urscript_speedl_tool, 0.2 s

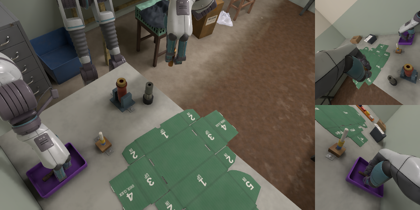R -234 665 195, -10 99 -10, 69 -1 -72, 7, tips 21 40 153, 30 66 155, 6 70 155. L 89 431 477, 1 100 -5, -12 5 99, 3, tips 21 -45 153, 30 -66 154, 5 -70 154. Base. Camera 1491, 9 83 55, 99 -11 0

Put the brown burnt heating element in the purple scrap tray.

speedl(in_tool([0.000, 0.000, 0.000, 0.05, -0.02, -0.05]), a=5) # right
rq_move(238) # right
set_thumb([0.000, 0.000, 0.000]) # right
set_index([0.000, 0.000, 0.000]) # right
set_middle([0.000, 0.006, 0.001]) # right
speedl(in_tool([0.000, 0.000, 0.000, 0.00, 0.00, 0.00]), a=5) # left
rq_move(255) # left
set_thumb([0.000, 0.000, 0.000]) # left
set_index([0.000, 0.000, 0.000]) # left
set_middle([0.000, 0.000, 0.000]) # left
set_base([0.000, 0.000, 0.00])
